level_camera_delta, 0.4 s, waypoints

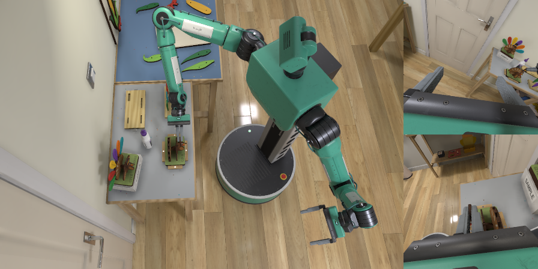R -93 1556 638, 5 57 -82, -100 1 -5, 5. L 429 1331 176, -88 45 -14, -25 -19 95, 110. Base. Camera 1734, 1 92 39, 100 -1 0

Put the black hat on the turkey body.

R500501501500500500495 L500500500500500500500 B500500500
